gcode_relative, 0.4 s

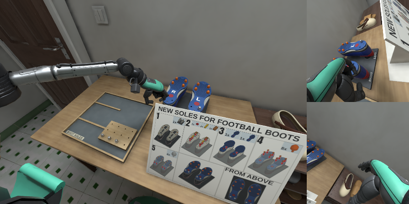R 480 -335 551, 0 0 -100, 100 0 0, 96, tips 15 -12 123, 21 106 124, 4 106 125, -13 107 122, -28 104 102. L 497 165 160, 1 -1 -100, -57 82 -1, 14, tips 17 -26 106, 17 -67 108, 7 -44 74, -10 -40 66, -21 -39 59. Base. Head 20 39. Camera 127 29 555, 66 27 -70, 34 -94 -4

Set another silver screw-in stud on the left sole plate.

T2 G91 G1 X-58.8 Y66.9 Z-31.3 A0.4 B0.0 C9.0 S14.8
